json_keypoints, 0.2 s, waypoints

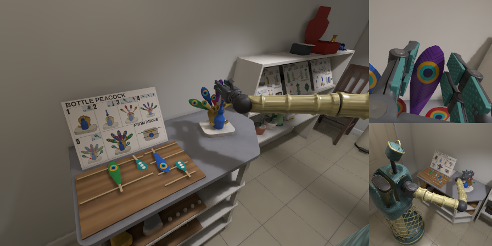R 907 -444 1055, 97 -22 1, -22 -98 0, 43. Base. Camera 204 158 1376, 74 -40 -54, -45 -89 4
{"arm": {"points": [790.1, -416.9, 1053.2, 914.0, -413.0, 1054.4, 900.1, -474.0, 1054.6]}, "base": [0.0, 0.0, 0.000]}

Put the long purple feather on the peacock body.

{"arm": {"points": [790.3, -417.6, 1047.6, 913.3, -418.1, 1048.8, 901.4, -470.4, 1049.0]}}
